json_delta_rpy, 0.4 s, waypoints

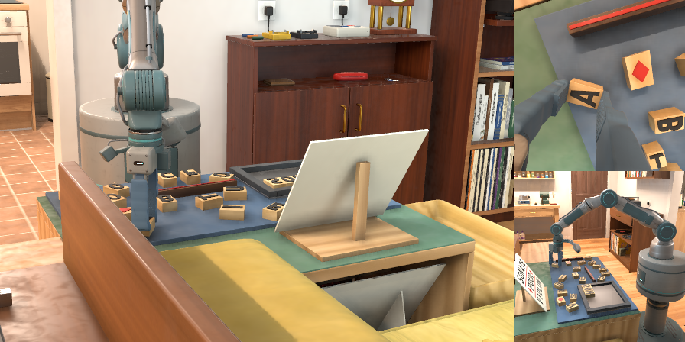R 709 -115 37, 0 1 -100, -92 40 0, 49. Base. Camera 2029 -358 515, -91 32 -28, 33 94 2

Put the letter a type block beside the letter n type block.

{"arm": {"position": {"x": -16.0, "y": 34.6, "z": 51.3}, "rotation": {"roll": -0.2, "pitch": 0.3, "yaw": 2.2}, "grip": 0.45}, "base": {"forward": 0.0, "left": 0.1, "turn_left": 0.0}}
